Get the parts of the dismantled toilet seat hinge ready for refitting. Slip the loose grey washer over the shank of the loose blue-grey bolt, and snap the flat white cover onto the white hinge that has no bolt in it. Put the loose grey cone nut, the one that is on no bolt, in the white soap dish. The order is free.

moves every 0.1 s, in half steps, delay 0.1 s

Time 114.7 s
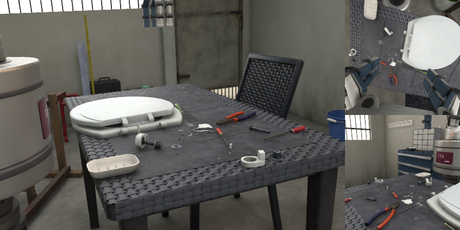C516 R488508528500600500464500593120e431412478

hold
R500506500
R500520500e500518500
R500536500e500536500
R500548500e500546500
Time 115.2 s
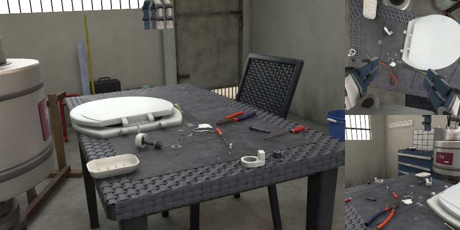C516 R488511528500600500464500593120e432413478

R500550500e502546502
R500546500e500544500
R500538500e498542498
R500522500e498532496
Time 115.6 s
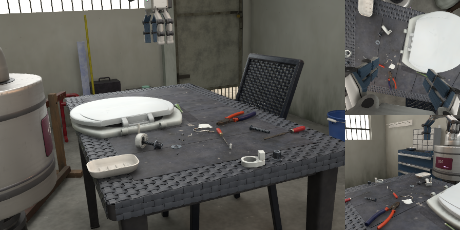C516 R488522528500600500464500593120e432423478

hold
hold
hold
hold
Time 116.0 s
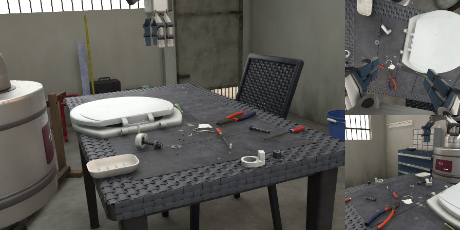C516 R488523528500600500464500593120e431427478

hold
R511506489500492500460
R524514478498482498460
R544526458496466496460
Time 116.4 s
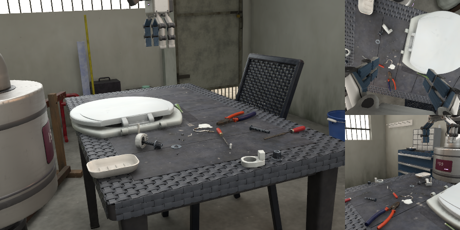C516 R490524526500600500461500592119e432427478

R559534444496452496460
R570542433494446497460
R574544429492444497460
R572544429492442497464
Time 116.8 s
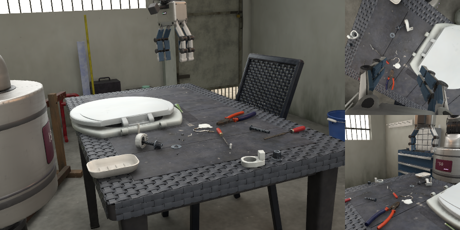C516 R503532514503600496431505573088e438430475

R574544429492440497500
R574544429492440497500
R572544431492440497500
R574546429490438497500
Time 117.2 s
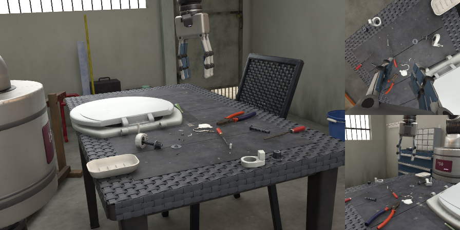C516 R518541499507600493407509536057e448437472

R574546431490440497500
R574548431490438497500
R572546431488438495500
R572548429486438495500
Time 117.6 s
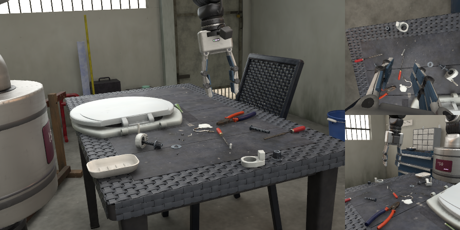C516 R534551484512599490401511490057e458446467

R574548431486440495500
R574548431486438497500
R574548433484438495500
R572548433482438496500
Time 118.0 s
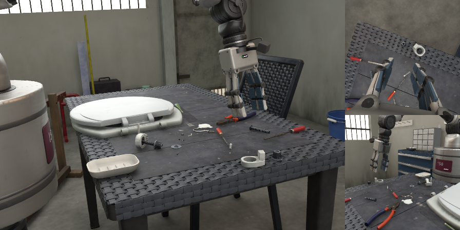C516 R549561469519597487416509447057e466457461

R570550435482440496500
R561548442482448496500
R548544455486460495500
R530532475492474497500
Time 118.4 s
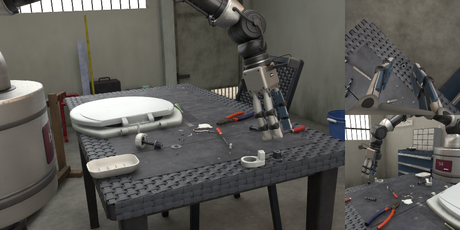C516 R563572455527595484444502417057e473471455

R513520489496488498500
R504508500
hold
R502500502
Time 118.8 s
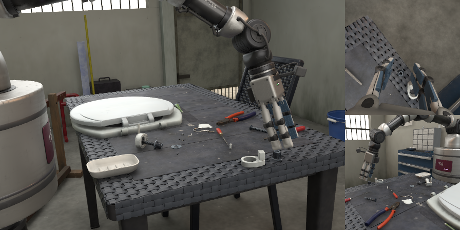C516 R566576453529594483452500412057e475477453

hold
hold
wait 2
R498500500500500500477
R496500500500498500500
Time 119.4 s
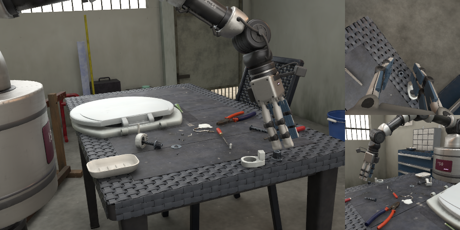C516 R566576453530594483451500413057e475477453

R494502501500496500500
R492508501500496500500
R494518503500496500500
R494530503
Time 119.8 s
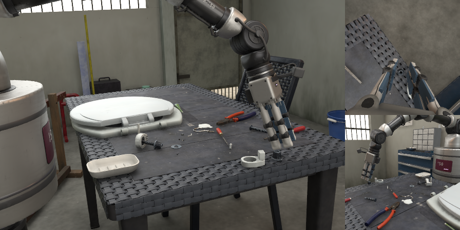C516 R565577453530594484454500411034e475476453

R496534500
R500530500
R500520500
R500512500
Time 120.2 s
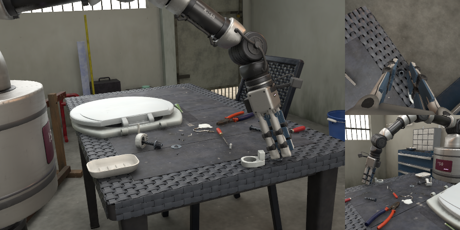C516 R564583454530594484454500411034e475480453

hold
hold
R500500500500500500476
hold
hold
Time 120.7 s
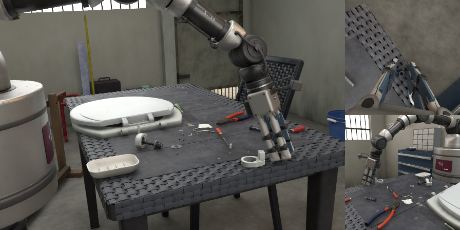C516 R564584454530594484454500411034e476481453

hold
hold
hold
hold
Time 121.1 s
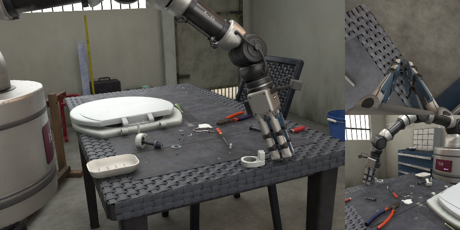C516 R564584454530594484454500411019e476481453

hold
hold
hold
R500492500
R498480498
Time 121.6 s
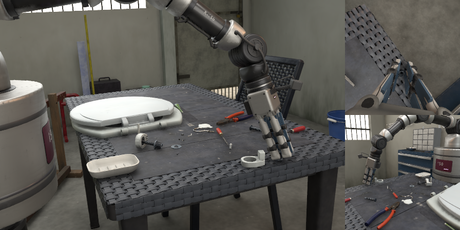C516 R564584454530594484454500411019e476481453

R492458499502504500500
R480442498504512500500
R460432498508524501500
R442430497512536503500
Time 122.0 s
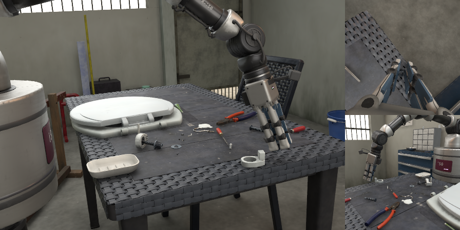C516 R562576453530594485451501413019e474472453

R425430495514546503500
R415432494514552503500
R409438492516556503500
R407444492516558505500
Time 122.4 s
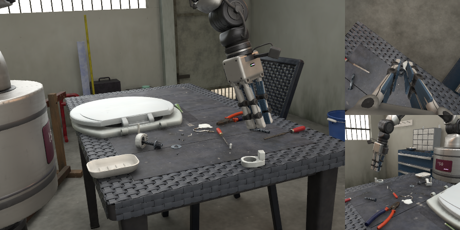C516 R547561452525596485426509433019e465452452

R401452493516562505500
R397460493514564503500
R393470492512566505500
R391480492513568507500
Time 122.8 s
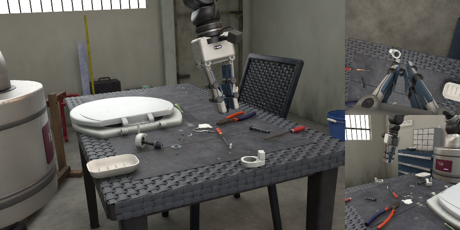C516 R526551451518598488405514472019e453435450

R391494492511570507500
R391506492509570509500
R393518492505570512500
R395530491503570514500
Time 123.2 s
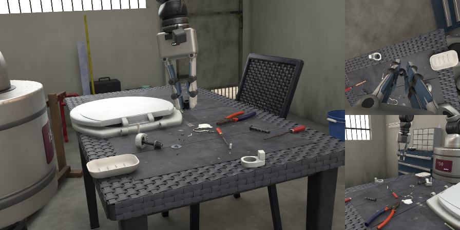C516 R503549449508599489403510523019e443425448

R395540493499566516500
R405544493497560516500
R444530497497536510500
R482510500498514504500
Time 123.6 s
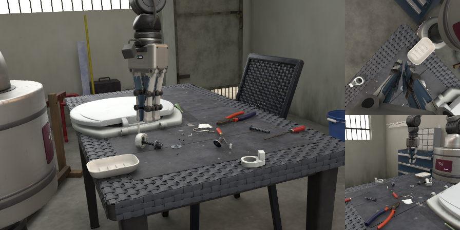C516 R481556447493599489425502566009e441424448

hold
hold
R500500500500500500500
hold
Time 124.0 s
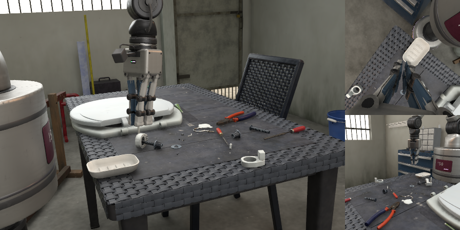C516 R479558447490599489429501570009e442424448

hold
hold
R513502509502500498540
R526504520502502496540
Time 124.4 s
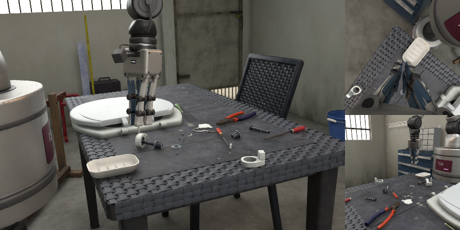C516 R479558448491599489429501570009e442424448

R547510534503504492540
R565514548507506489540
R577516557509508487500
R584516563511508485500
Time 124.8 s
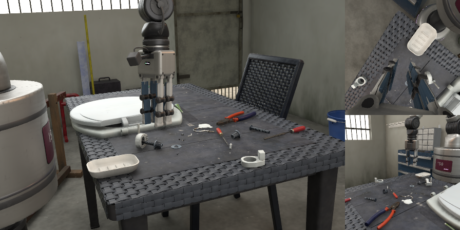C516 R490560456496600493432503573037e445428451

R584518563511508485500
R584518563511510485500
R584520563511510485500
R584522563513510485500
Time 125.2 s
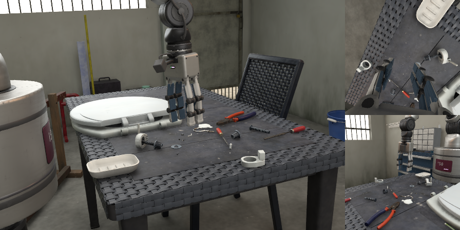C516 R508564469506600500437504578056e452435456

R584524563513510485500
R584524563513512485500
R582522563515512485500
R582524561515510485500
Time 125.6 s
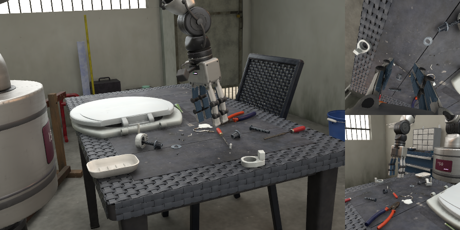C516 R526569483517598507444503583056e459445461

R580524559515510485500
R571522554513510487500
R554516539509508489500
R536512525507504491500
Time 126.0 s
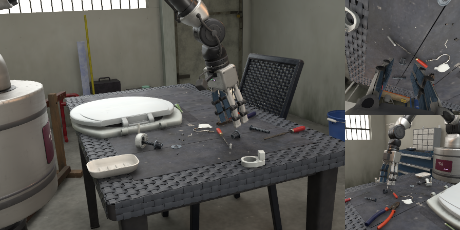C516 R542574495527595515450501587056e465457465

R517504511
hold
R502498500
hold
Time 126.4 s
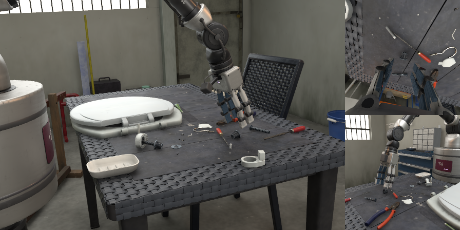C516 R545574497530594517451500587056e467461466

R500500500500502500500
hold
hold
hold
R500508500500500500486
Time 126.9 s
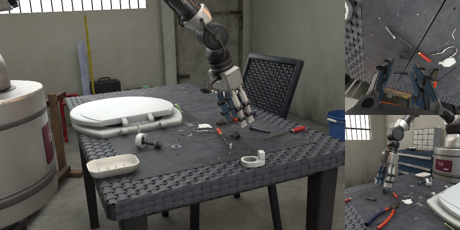C516 R545574497530594516452500588056e467461466

R498518498
R496530496500502500500
R496536496
R496534498500502500500
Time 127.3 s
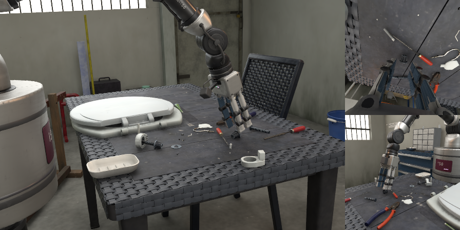C516 R545579496530594516453500588042e467463467

R500526498
R500516500
R500508500
hold
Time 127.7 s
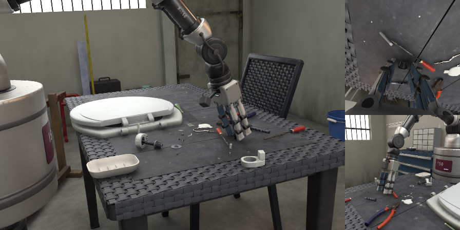C516 R544584496530594516453500588042e469467467

R500502500500500500467
hold
R500500500
hold
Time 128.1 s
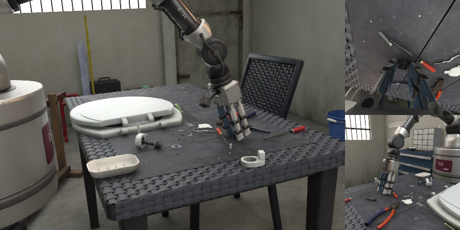C516 R544584496530594516453500588032e469467467

hold
hold
hold
hold
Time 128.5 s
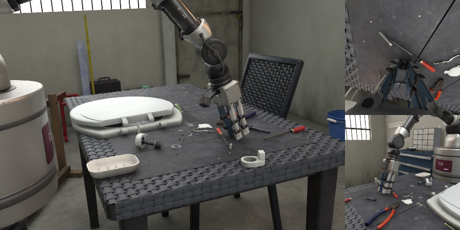C516 R544584496530594516453500588025e469467467

hold
hold
R500490500
R500480500
R496468496502502500500
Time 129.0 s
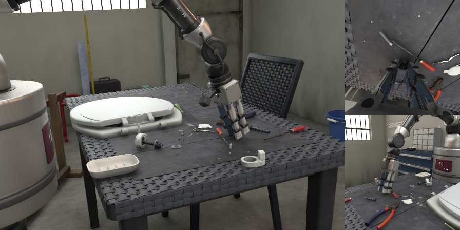C516 R544583496530594516453500588025e469466467

R490464495506506503500
R481470490514512505500
R472480484521518508500
R464490479523524508500
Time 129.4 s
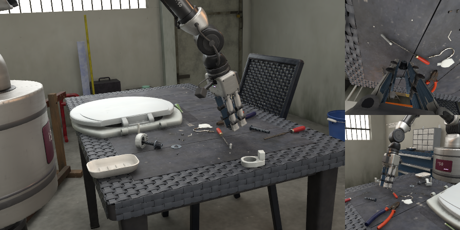C516 R541576495529593521459493591025e467460465

R460494476521528508500
R453496470519534508500
R445496467517540511500
R432496458511548513500
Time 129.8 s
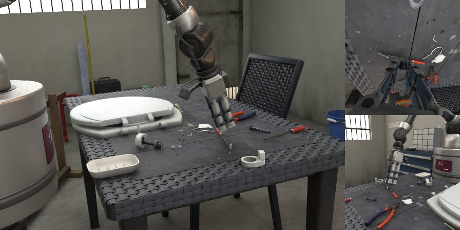C516 R532575489530591528481476595025e464453459

R421496453505556516500
R413496448502562518500
R407496444498564518500
R407498444495562516500
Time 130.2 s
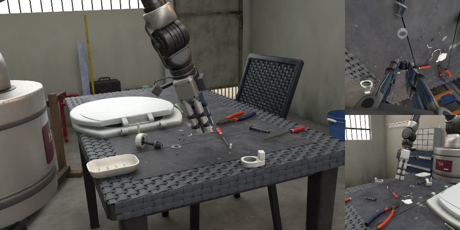C516 R515573478530593520524473593025e459443457

R404500442495562514500
R404502442493564511500
R404502442493562509500
R404504442492560505500
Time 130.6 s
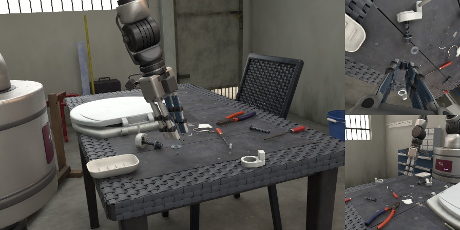C516 R496572466526596502566480573025e451434457

R406504442490558503500
R411504446488556503500
R415504447484552505500
R426506455483544508500
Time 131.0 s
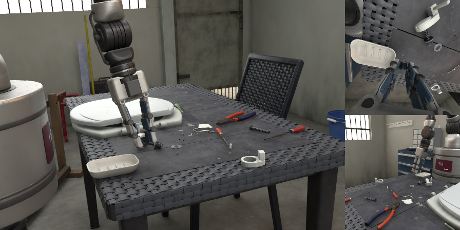C516 R476572454521597485590486541025e447430458

R436504462483538510500
R449504470485532509500
R460504478487526511500
R472504484491520509500
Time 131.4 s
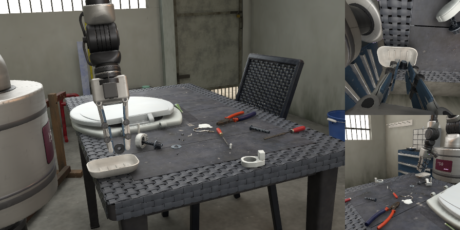C516 R463573446509595470598496517025e446431461

R483502491495514507500
hold
hold
R500500500
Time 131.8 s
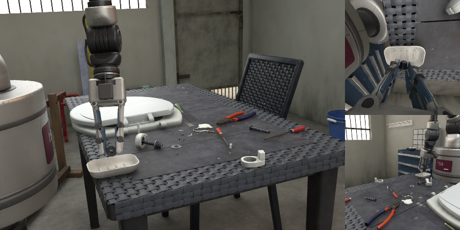C516 R460573445503594466600500509025e447432462

hold
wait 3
R502508502
R500516502
R500526504
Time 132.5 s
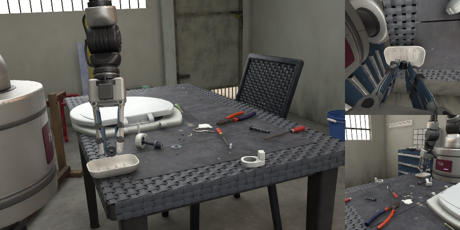C516 R460574445503594466600500509025e447432462

R500532504
R500530504
R498524502
R500514500
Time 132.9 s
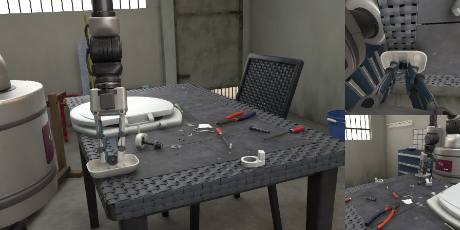C516 R460580446503594466600500509025e452438465

R500508500
hold
R500500500500500500513
hold
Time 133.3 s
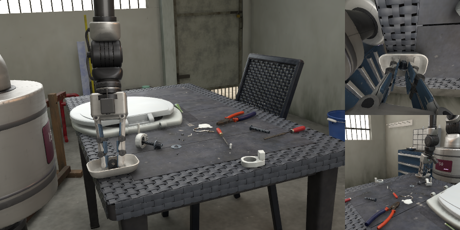C516 R460582446503594466600500509025e453440466

hold
hold
hold
hold
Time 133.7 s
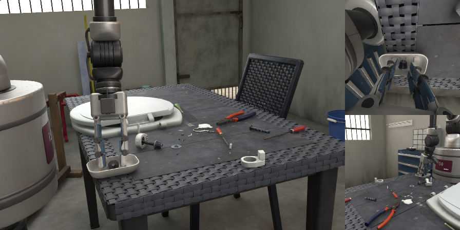C516 R460582446503594466600500509038e453440466

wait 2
R500490500
R500478500
R502462504502500498500
R509452511506498495510
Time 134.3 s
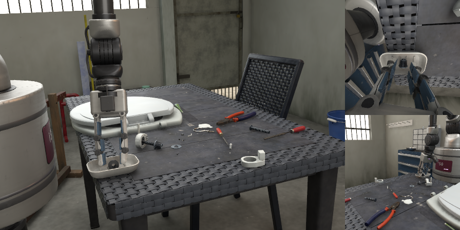C516 R460580446503594466600500509038e452438465

R522452526517496490500
R538460543527496488500
R550468560535494487500
R559474571541494486500
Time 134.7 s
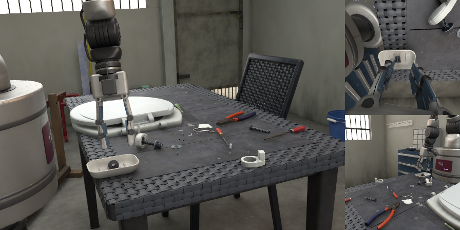C516 R465570451510597477599493510048e443427460

R563480577545492488500
R567482578545490488500
R568484580543486490500
R570486584544484494500
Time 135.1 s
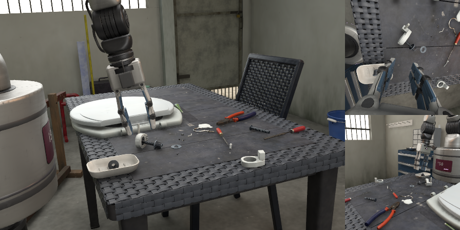C516 R478565467519598509597480512048e441425455

R570492586544482498500
R570496584542480502500
R566500580535476507500
R559504575527472512500
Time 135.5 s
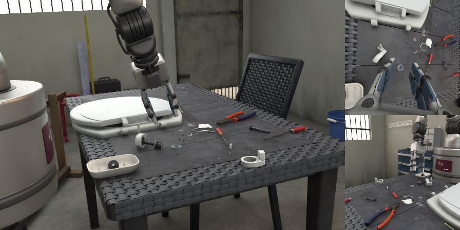C516 R492563485518590540595473517048e448431452

R552510568519470512500
R550512560511470511500
R545514554503470510500
R541516551497470508500
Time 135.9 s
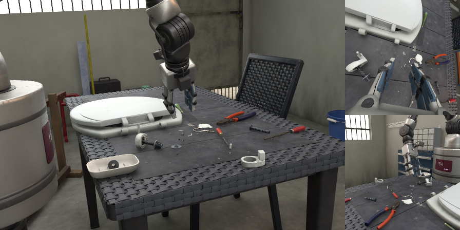C516 R504564499500583555591478534048e459443455

R538518547492472505500
R536518543488474503500
R534516541486474501500
R534516541484476499500
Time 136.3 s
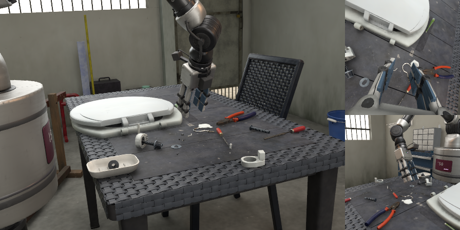C516 R513568509484586549583485554048e466456462

R536518541480480496500
R534520539477482492500
R531518535477484490500
R531518533477488490500
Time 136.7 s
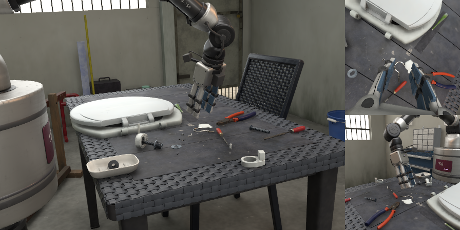C516 R520572518479592532573493568048e468470471

R527520528479490490500
R520524522483492491500
R513520515490496495500
R507514507
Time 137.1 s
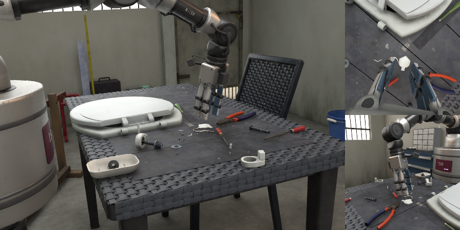C516 R525576524483597516567500575048e468484480

R502508502500500498500
R502502500
hold
R500500500
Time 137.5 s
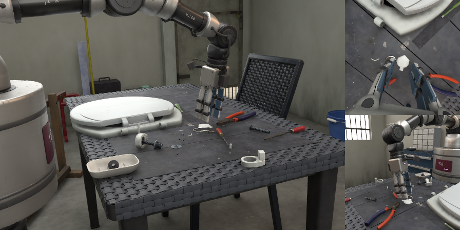C516 R526578525484598514566500575048e468487481

hold
hold
hold
R500502500500500500471
